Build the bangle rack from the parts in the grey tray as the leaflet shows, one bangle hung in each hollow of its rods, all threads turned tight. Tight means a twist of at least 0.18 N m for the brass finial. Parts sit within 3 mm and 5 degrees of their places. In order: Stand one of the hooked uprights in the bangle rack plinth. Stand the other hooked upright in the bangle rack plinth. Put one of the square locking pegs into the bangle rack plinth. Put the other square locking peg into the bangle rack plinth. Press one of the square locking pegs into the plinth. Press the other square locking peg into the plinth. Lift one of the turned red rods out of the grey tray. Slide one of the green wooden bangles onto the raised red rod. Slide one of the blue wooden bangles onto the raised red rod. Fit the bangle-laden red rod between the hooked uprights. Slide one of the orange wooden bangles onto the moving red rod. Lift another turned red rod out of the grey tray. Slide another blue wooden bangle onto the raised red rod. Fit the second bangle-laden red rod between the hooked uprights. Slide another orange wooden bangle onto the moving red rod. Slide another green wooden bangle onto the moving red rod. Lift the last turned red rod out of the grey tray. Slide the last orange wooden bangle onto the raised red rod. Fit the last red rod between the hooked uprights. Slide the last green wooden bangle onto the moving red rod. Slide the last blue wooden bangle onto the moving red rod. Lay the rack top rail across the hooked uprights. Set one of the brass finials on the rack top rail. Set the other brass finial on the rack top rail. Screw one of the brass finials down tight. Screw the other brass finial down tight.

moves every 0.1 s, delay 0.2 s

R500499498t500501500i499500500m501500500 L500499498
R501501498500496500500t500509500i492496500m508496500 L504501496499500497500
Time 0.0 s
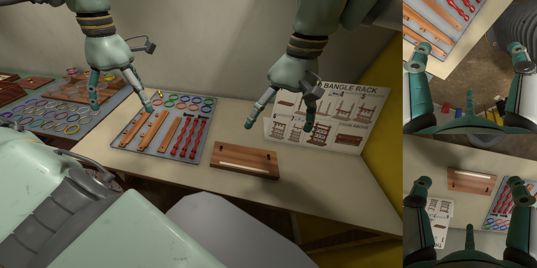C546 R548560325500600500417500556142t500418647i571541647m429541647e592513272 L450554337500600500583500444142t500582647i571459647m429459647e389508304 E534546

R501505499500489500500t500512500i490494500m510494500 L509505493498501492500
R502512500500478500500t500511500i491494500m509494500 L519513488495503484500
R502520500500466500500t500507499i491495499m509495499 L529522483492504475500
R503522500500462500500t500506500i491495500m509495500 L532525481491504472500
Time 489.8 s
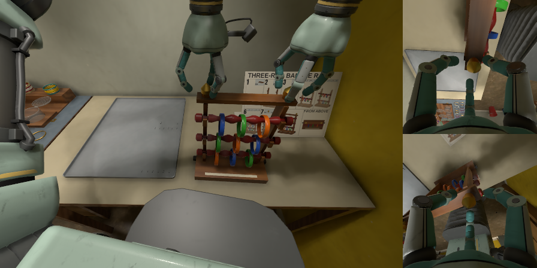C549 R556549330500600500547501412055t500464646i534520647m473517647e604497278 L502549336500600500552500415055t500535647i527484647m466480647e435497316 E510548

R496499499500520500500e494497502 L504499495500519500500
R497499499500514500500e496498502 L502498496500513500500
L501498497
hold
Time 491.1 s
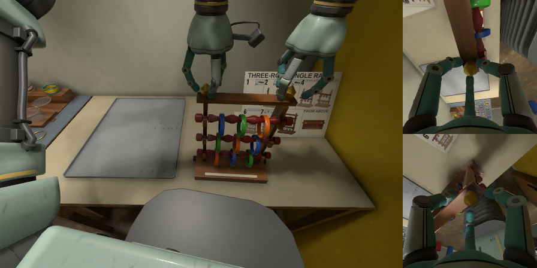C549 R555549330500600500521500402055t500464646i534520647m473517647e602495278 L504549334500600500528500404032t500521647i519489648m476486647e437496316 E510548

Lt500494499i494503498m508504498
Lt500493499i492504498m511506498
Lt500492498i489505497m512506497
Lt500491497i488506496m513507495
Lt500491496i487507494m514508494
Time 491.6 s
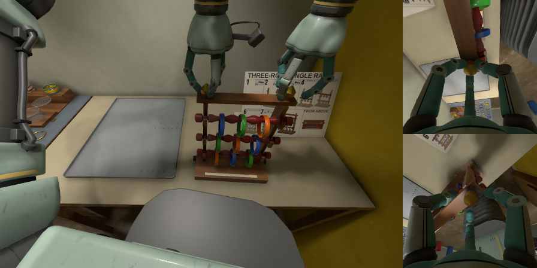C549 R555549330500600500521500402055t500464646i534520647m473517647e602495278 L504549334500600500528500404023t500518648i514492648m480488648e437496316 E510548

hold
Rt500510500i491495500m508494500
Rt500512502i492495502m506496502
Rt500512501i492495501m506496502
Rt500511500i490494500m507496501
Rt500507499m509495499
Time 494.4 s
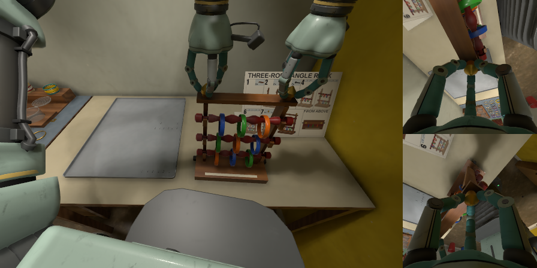C549 R554549330499600500501500400022t500482647i522510647m489509648e602496278 L504549334500600500507500400023t500518648i513491648m478491648e437496316 E510548

R501498499500502500500t500502500i492502499m501493498 Lt500497497i501507497m508493497
Ri488504498m501489496 Lt500495496i502509497m510491497
Rt500504499i483504496m500487495 L500499499t500493495i498511495m511495495
Rt500507497i482501494m503488494 L500499499500501500500t500492496i494508495m509502496
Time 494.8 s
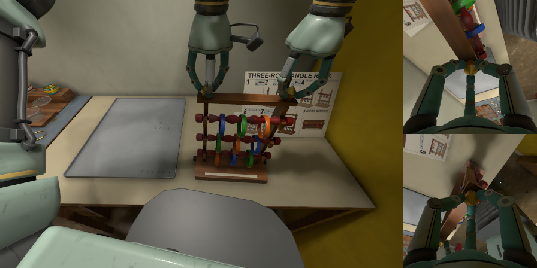C549 R555549330500600500494500400023t500481647i523509648m489510648e602495278 L504549334500600500500500400024t500520647i514491648m480487647e437496316 E510548

R501499499501505500500t500509496i486494494m507493495 L500498499500504500500t500492498i489503496m505510497
R500499499501508500500t500511495i494487495m511501497 L499498499500508500500
R501499499500508500500 L499498499500507500500t500499502i494492502m495510502
Rt500503499i509491501m504510502 Li492490502m496512502
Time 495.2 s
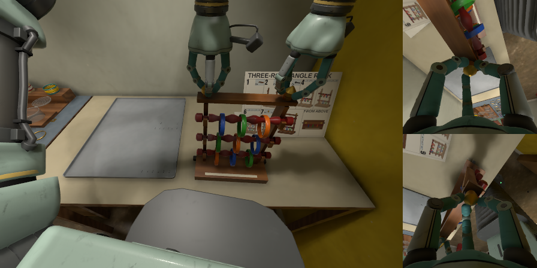C549 R555549331500600500492500400020t500481648i510518646m486498645e602495278 L505549334500600500499500400022t500518646i516499645m485482645e437497316 E510548

Rt500504498i511492501m505512502 L499499499t500498501i491490501m498513501
Rt500506497i511492501m505512502 Lt500495498i488493497m501514498
Rt500508496i508490500m507509500 Lt500494497i488499494m505511496
Rt500509496i502488498m507502498 Lt500492494i493506495m509505495
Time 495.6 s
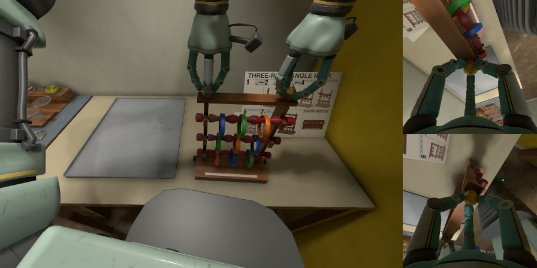C549 R555549331499600500486500401022t500480648i518516647m488507648e602496278 L505549334500600500492500400025t500519648i513488649m478491649e437496316 E510548

Rt500509496i495489497m506493496
R500498498
Lt500495500i504512499m506489499
Rt500499501i489508500m499486497 Lt500504500i508504500m495491500
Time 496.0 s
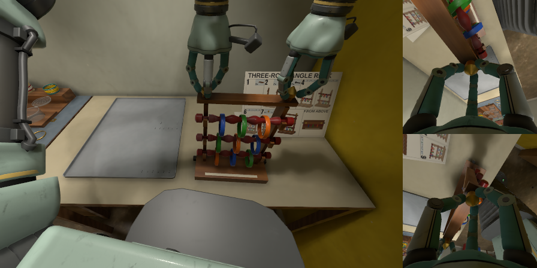C549 R555549331500600500485500401025t500483646i526504647m491515648e602496278 L504549334500600499492499400024t500520647i508485647m477497647e437496316 E510548

Ri487507499m500485496 Lt500507500i510501500m495493499
Rt500500501i485506498m502485495 Lt500509498i505493499m490501498
Rt500503500i483504495m505484493 Lt500504499i501495500m491499500
Rt500507498i482503493m509486492 Lt500499500i498501500m496496501
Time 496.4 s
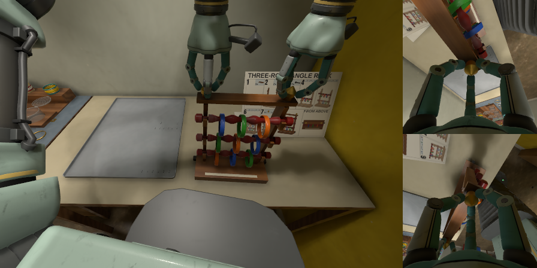C549 R555549331500600500485500401024t500480648i523509648m487508648e602495278 L504549334500600500493500400031t500523647i515489647m475489647e437496316 E510548

Rt500510496i486499494m513492493 Lt500497501i499505500m500495501
Lm502496501
Li500503500m502497500
Rt500502498i510491502m503512502 Lt500499500i500502500
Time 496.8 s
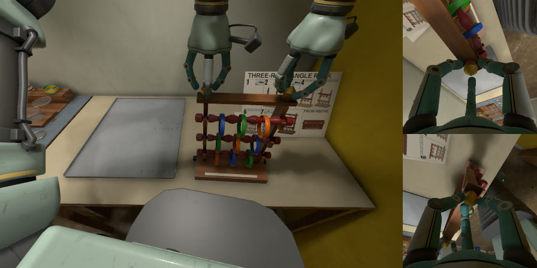C549 R555549331500600500485500401021t500481648i510519645m486495645e602495278 L504549334500600500493500400038t500526646i516487647m469486647e437496316 E510548

Rt500503498i512493503m501514504
Rt500504497i513493503m499515504
Rt500506497i510491501m502514502
Rt500506497i504488499m505509500
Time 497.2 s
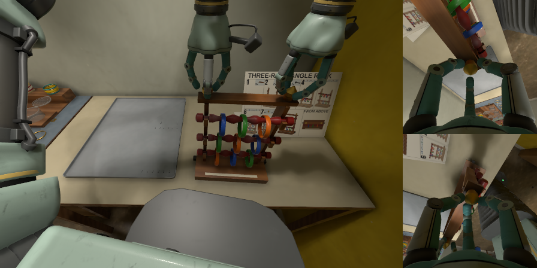C549 R555548331500600500485500401022t500481647i516518647m487504647e602495278 L504549334500600500493500400036t500525647i517490647m471484647e437496316 E510548

Rt500505499i497486497m509501497
hold
Rt500489500i508508501m487493500 Lt500499499
Rt500492497i505514501m487493499
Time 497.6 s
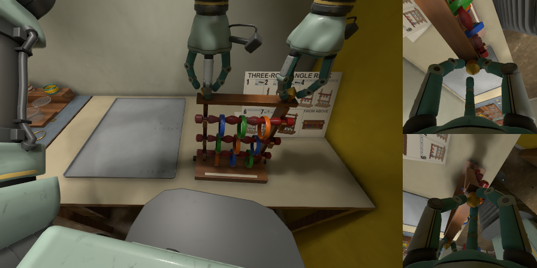C549 R555549331500600500485500401025t500485645i526505647m489517649e602495278 L504549334500600500493500400036t500525647i517490647m471483647e437496316 E510548

Rt500492497i504516501m487493499
Rt500496500i502508499m498496497
Rt500498503i501502499m504499498
Ri500499499m506501499 Lt500501501
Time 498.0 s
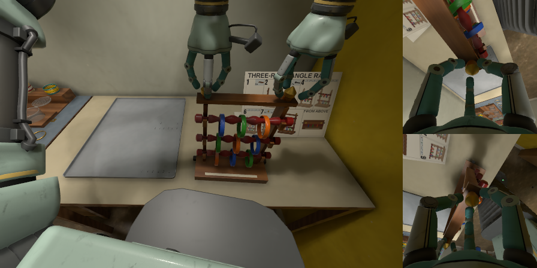C549 R555549331500600500485500401037t500477643i530515648m478510648e602495278 L504549334500600500493500400036t500524646i517490647m471483647e437496316 E510548

Rm505502500
hold
Rt500500501i499500500
hold
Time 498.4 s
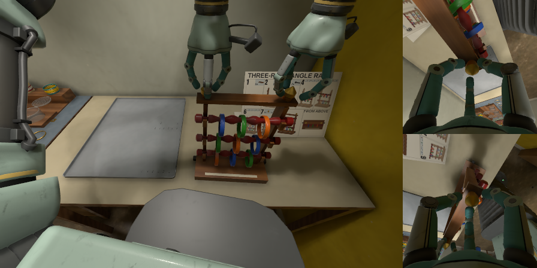C549 R555549331500600500485500401037t500475646i530516647m482509646e602495278 L504549334500600500493500400036t500525647i517490647m471483647e437496316 E510548

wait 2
R499499498500492500500 L500499499501493500500
R498499497500485500500 L500499498501485500500
R497499496500479500500 L500499498500479500500
R497499496501478500500 L500499499500478500500
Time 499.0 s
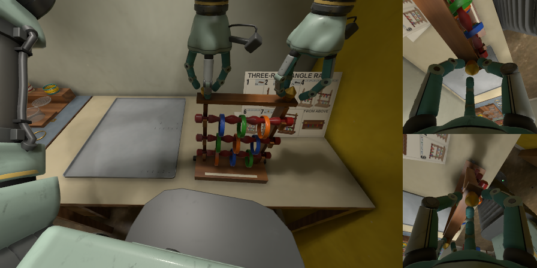C549 R555549331500600500487500401036t500475647i530516647m483510646e602495278 L504549334500600500494500400036t500525647i517490647m471483647e437496316 E510548

R498499496501477500500 L500499499500477500500
R499499496500479500500 L500499499500479500500
R499499497500485500500 L500499499500485500500
hold
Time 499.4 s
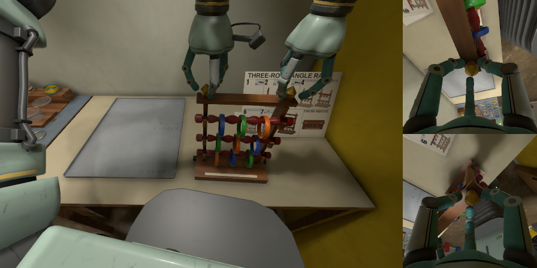C549 R554549330500600500514500401036t500475647i530516647m483510646e602496278 L505549334500600500521500402036t500525647i517490647m471483647e437496316 E510548

hold
hold
Lt500494501i496503501m505502501
hold
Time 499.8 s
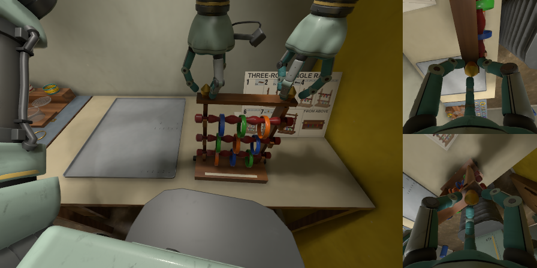C549 R554549329499600500527500404036t500475647i530516647m483510646e602496278 L505549334500600500534500406036t500525647i517490647m471483647e437496316 E510548

Lt500492499m505503500
Li495503499m506504499
Li494503498m505503499
Lt500495499i494504498m506503499
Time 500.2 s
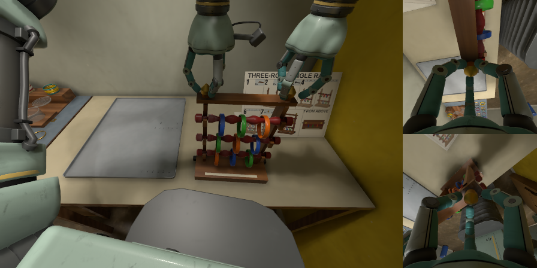C549 R554549329499600500527500404036t500475647i530516647m483510646e602496278 L505549334500600500533500406025t500518647i514492648m476486647e437496316 E510548

Lt500493499i493504498m506504499
Lt500491498i493504497m507504499
Lt500490497i491505496m508504498
Lt500490495m509505497
Lt500491495m508506497
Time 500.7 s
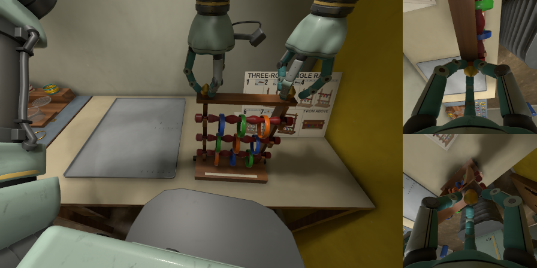C549 R554549329499600500527500404036t500475647i530516647m483510646e602496278 L505549334500600500533500406022t500516648i512493649m477486648e437496316 E510548

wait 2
Rt500506500i494497500m504498500
Ri495498500
Rt500507500i495498500m504498500
Rt500507500i494497500m504497500
Rm504497500
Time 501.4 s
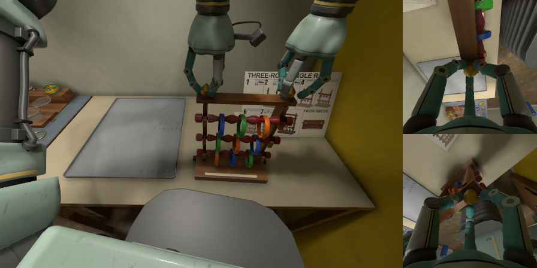C549 R554549329499600500527500404029t500478647i526515647m486509647e602496278 L505549334500600500533500406022t500516647i512492649m477486648e437496316 E510548

Rt500508499m504497500
Rt500511497i494496498m504497500
Rt500513495i492495498m504497500
Rt500513494i492494497m505496499
Rt500511494i493493497m508495496
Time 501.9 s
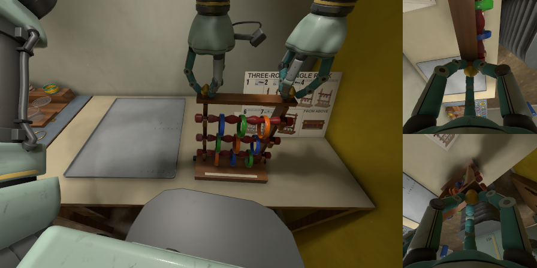C549 R554548330499600501527501404022t500483649i523514648m489507648e602496278 L505549334500600500533500406022t500516647i512493649m477487648e437496316 E510548

Rt500509495i493492497
Rt500508495i494491497m507496496
hold
R500500498500501499500 L499499499500501500500
R500499499500507500500 L499499499500507500500
R500499500500514500500 L499499498500514500500
R500499500500519500500 L499499498500519500500
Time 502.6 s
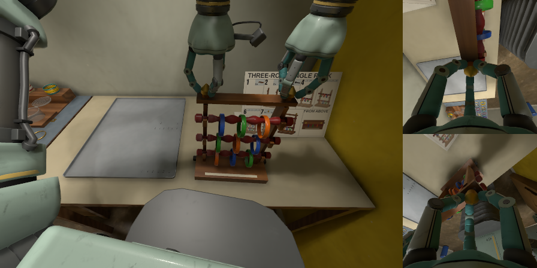C549 R554549329500600500526500403021t500482647i523512648m489505648e602496278 L505549334500600500532500405022t500516647i512493649m477487648e437496316 E510548

R500499500500521500500 L499499497500521500500
R500499500500521500500 L498499497500521500500
R501499501500520500500 L498499497500520500500t500499499i496506497
R501499500500514500500t500503499m501498498 L498499498500514500500t500499499i495508496
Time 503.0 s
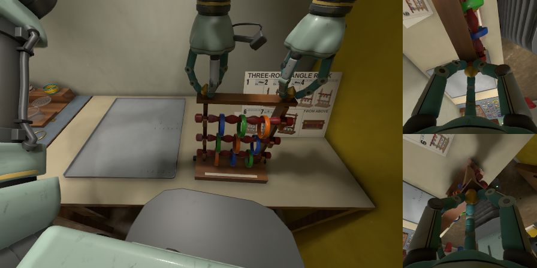C549 R554549330500600500504500400021t500482647i525510648m491506648e602496278 L505549333500600500511500401022t500516647i511492649m475489648e437496316 E510548

Rt500505499m500497498 Lt500498498i494510495m509502497
Rt500507499m501495498 Lt500495498i494510496m507501498
Rt500510498i492497498m503493497 Lt500492497i494509495
Rt500511496i493498498m506493496 Lt500490496i492506495m506501498
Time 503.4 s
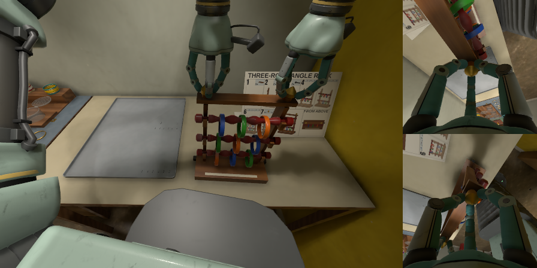C549 R554549330499600500489500401022t500482648i525509648m489507648e602496278 L505549333500600500496500400023t500518647i513494648m476490648e437496316 E510548

Rt500511495m508495496
R500502498 L499501500
R500503498 L499502500t500498500i494496499
R500505498 L499504500i492496498m506501498
R500506498t500499499m505503500 L499505500t500496499i490497497m505501498
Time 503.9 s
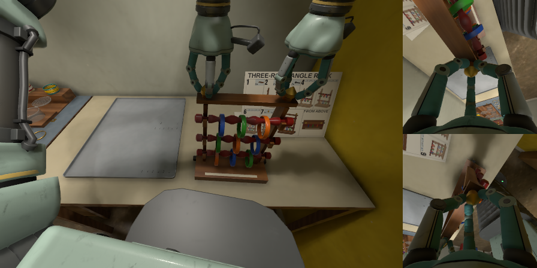C549 R554549330499600500489500401021t500485647i526511648m489503647e602496279 L505549333499600500496500400022t500517647i513498647m475489648e437496316 E510548

Rt500499498m507504499 Lt500494498
Rt500499498m508503499 L499503501t500492497i490498497
Rt500502498i494498499m511502497 Lt500492497
Rt500505499i495499499m511501496
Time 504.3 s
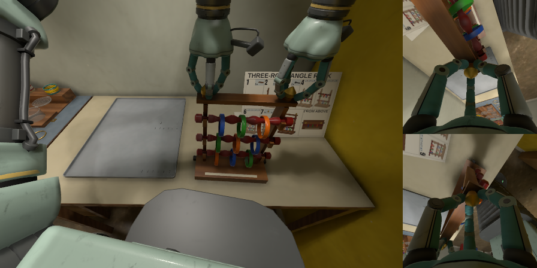C549 R554550331500600500489500401022t500482647i525511648m489505648e602496279 L505550333500600500496500400022t500516647i512495647m475488647e437497316 E510548

Rt500508499
Lt500505499i504498500m496498500
Lm495497500
Lt500505499m495497500
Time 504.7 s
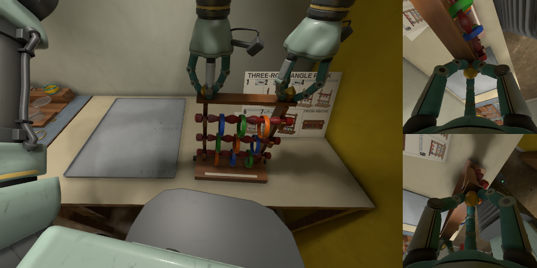C549 R554550331499600500489500401022t500482647i525511648m490508648e602496279 L505550333500600500495500400022t500515647i512494648m475487647e437497316 E510548

Lt500505498i504497499
Lt500505498i502498500m501500500
Lt500506499i501499500
Lt500502502m501500500
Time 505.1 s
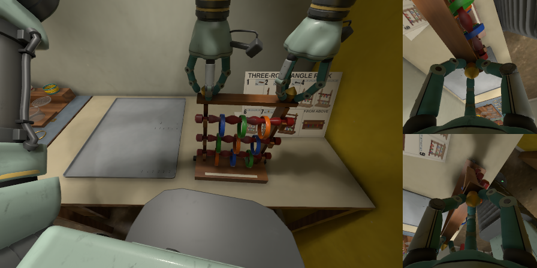C549 R554550330500600500489500401022t500484647i526512648m491510648e602496279 L505551333500600500496500400034t500522645i516492647m470484647e437497316 E510548

Lt500499502
Lt500497502m499499500
hold
Lt500498500
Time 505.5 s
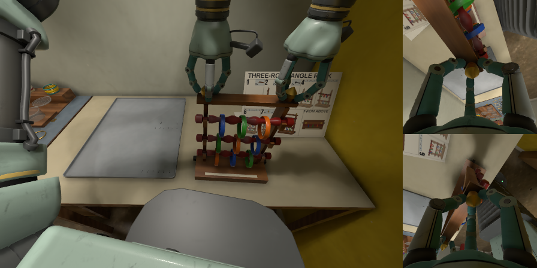C549 R554550330500600500489500401022t500484647i526512648m491510648e602496279 L505551333500600500496500400035t500525646i517491647m471485647e437497316 E510548

Li500499500
hold
Lm500499499
Rt500494499i504503500m496502500
Rt500495499i505503500
Rt500495499i505503500m496502500
Rt500494500m497502500
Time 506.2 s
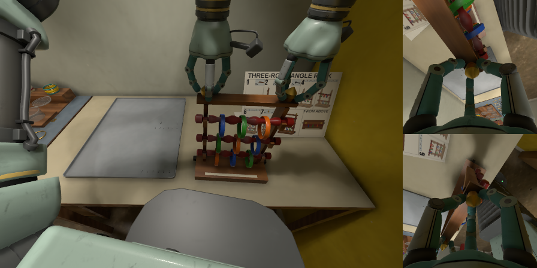C549 R554550330500600500489500401026t500482646i527513648m490511648e602496279 L505551333500600500496500400035t500523647i517490647m471483646e437497316 E510548

Rt500496501i500499500m499501500
Rt500499501i499500500m499499500
Ri498501499m499498499
Rm498498499
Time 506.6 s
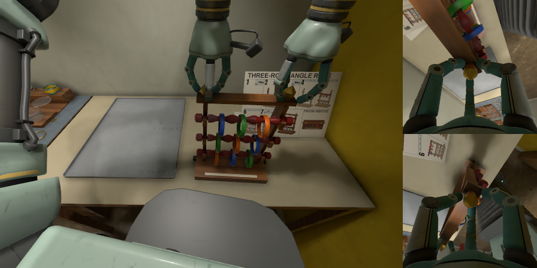C549 R554551330499600500489500401035t500476647i531515648m487513648e602497279 L505551333499600500496500400035t500523647i517490647m471483646e437497316 E510548

Rt500501500m498498499
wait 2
R497495498500495500500m499500500 L501495500500498499500
R495492498500490500500 L503492502500497499500
R495492498500491500500 L503492502500497500500
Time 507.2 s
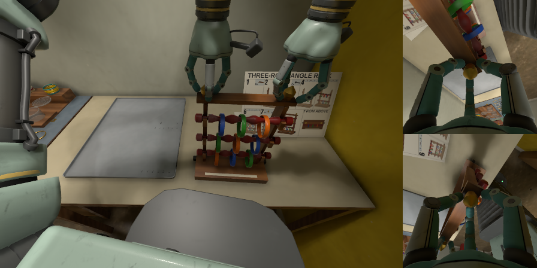C549 R554550330499600500489500401033t500477647i529516647m484509647e602497279 L505551333500600500496500400035t500523647i517490647m471483646e437497316 E510548

hold
hold
hold
Lt500496500i494504499m505503500
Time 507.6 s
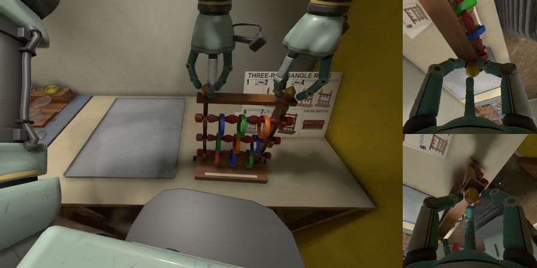C549 R553549330499600500498500400034t500477647i529516647m484510647e601496279 L506549334500600500499500400035t500523647i517490647m471483646e438496316 E510548

hold
hold
hold
hold
hold
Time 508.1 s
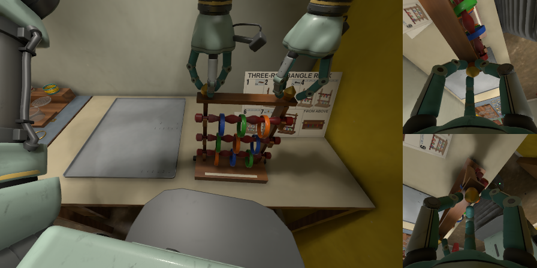C549 R553549330499600500498500400034t500477647i529516647m484510647e601496279 L506549334500600500499500400025t500519647i511494646m475485646e438496316 E510548

Lm502501501
Lt500499500
Lm503502500
Lt500498499
Lm503502498
hold
Lm501501498
Rt500509500i493496499m506496500 Lm500501497
Rm507496499 Lm500501498
Rm508495499
Rt500509498i494497499m509495497 L499498499
